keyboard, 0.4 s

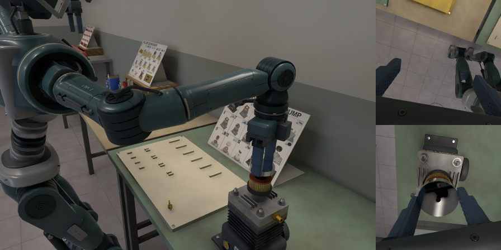R 173 328 527, 0 100 0, 62 0 79, 57. L -516 93 1309, 0 100 0, 60 0 -80, 110. Base. Camera 605, 0 40 92, 100 0 0

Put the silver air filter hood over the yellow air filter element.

R> f14 x4
